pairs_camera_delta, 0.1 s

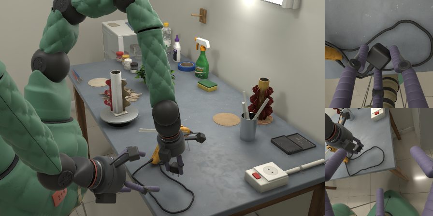R -46 173 918, 69 18 70, 62 35 -70, 102. L 44 192 1213, 14 74 66, 59 48 -66, 40. Camera 1574, 0 -89 -46

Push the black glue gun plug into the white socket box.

R: position x=+0 y=+0 z=+0 rotation rx=+0.0 ry=+0.0 rz=-0.1 | L: position x=+29 y=-3 z=+2 rotation rx=+0.5 ry=+3.6 rz=+1.9 grip=-39
